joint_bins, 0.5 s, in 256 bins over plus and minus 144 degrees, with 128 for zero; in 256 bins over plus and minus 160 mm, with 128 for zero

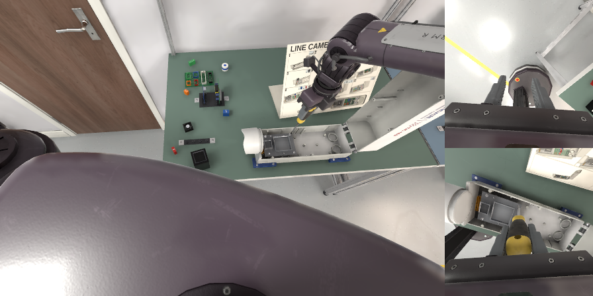R joints 102 16 -127 76 -60 19 -77, 558 -117 1052, 0 0 -100, 75 -66 0, 31. L joints 67 137 -101 121 -59 1 -47, 108 539 1054, -1 0 -100, 87 -50 0, 44. Torso joints 913. Base. Head 20 66. Camera 110 23 1600, 38 14 -91, 34 -94 0

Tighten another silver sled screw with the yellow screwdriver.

128 127 127 127 128 128 97 0 128 128 128 128 128 128 128 101 127 128 128 128 128 128
